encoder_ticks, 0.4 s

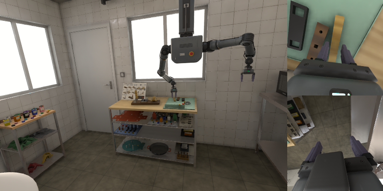R joints 78 126 -106 110 -63 -2 72, 100 -639 338, 0 0 -100, 0 -100 0, 94. L joints 27 20 -46 54 -73 -43 110, 367 197 51, -26 -6 -97, -22 98 0, 41. Torso joints 763. Base. Camera -1780 -101 655, 91 33 -25, 33 -94 -7
2932,3482,840,3296,1334,2027,2868,94,2355,2276,1521,2659,1218,1554,3304,41,763,0,0,2048

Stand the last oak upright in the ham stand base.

2932,3482,840,3296,1334,2027,2868,94,2354,2255,1503,2593,1283,1574,3244,41,763,0,0,2048
